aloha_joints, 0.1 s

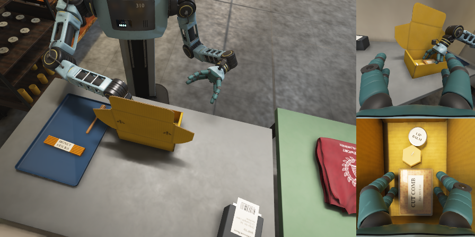R joints 63 19 -66 81 -111 75 -105, 542 22 828, 15 39 -91, 94 -35 0, 81, tips 19 -49 131, 19 49 132, -19 48 131, -19 -48 132. L joints -9 14 33 123 94 -73 45, 460 272 958, 70 -71 -7, -69 -70 18, 112, tips 19 66 131, 19 -66 131, -19 -66 131, -19 66 131. Torso joints 614. Base. Camera 990 49 1603, -52 14 -85, 12 99 9
[-0.157, 0.242, 0.582, 2.143, 1.633, -1.272, 0.778, 1.00, 0.019, 0.066, 0.131, 0.019, -0.066, 0.131, -0.019, -0.066, 0.131, -0.019, 0.066, 0.131, 1.105, 0.325, -1.156, 1.422, -1.945, 1.313, -1.830, 0.73, 0.019, -0.049, 0.131, 0.019, 0.049, 0.132, -0.019, 0.048, 0.131, -0.019, -0.048, 0.132, 0.614, 0.000, 0.000, 0.000]

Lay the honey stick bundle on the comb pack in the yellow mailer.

[-0.157, 0.242, 0.582, 2.144, 1.633, -1.272, 0.778, 1.00, 0.019, 0.066, 0.131, 0.019, -0.066, 0.131, -0.019, -0.066, 0.131, -0.019, 0.066, 0.131, 1.129, 0.336, -1.141, 1.448, -1.927, 1.346, -1.815, 0.72, 0.019, -0.048, 0.131, 0.019, 0.049, 0.132, -0.019, 0.048, 0.131, -0.019, -0.048, 0.132, 0.614, 0.000, 0.000, 0.000]
